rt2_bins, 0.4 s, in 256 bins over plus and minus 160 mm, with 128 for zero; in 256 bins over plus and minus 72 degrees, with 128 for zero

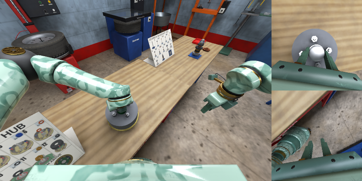R 343 -346 189, 0 0 -100, 36 -93 0, 27. L 388 83 148, 35 14 -93, 40 -92 2, 49. Base. Head 0 50. Camera 131 0 584, 64 0 -77, 0 -100 0

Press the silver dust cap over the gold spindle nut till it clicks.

0 128 128 128 128 128 128 192 127 128 126 128 128 128 165 128 128 128 128 128
